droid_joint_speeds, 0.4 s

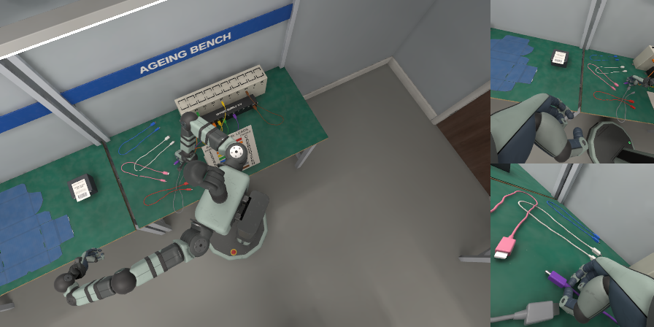R joints 90 17 25 105 23 54 19, 456 -177 797, 12 22 -97, 90 -44 2, 0, tips 15 30 90, 16 44 92, 6 37 58, -8 34 52. L joints 132 49 -13 55 -64 -81 32, 448 423 1145, -54 -60 -59, -81 18 56, 10, tips 14 -23 90, 15 -56 91, 5 -37 62, -9 -34 55. Torso joints 827. Base. Camera -112 181 2523, 10 -28 -95, -91 -40 2

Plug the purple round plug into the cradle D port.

[0.01, 0.00, 0.00, 0.00, 0.00, -0.01, 0.00, 1.00, -0.001, 0.003, -0.002, 0.000, 0.000, 0.000, 0.000, 0.000, -0.010, 0.000, 0.002, -0.006, 0.00, 0.00, 0.00, 0.00, 0.00, 0.00, 0.00, 0.87, 0.000, 0.000, 0.000, 0.000, 0.000, 0.000, 0.000, 0.000, 0.000, 0.000, 0.000, 0.000, 0.000, 0.000, 0.000, 0.000]
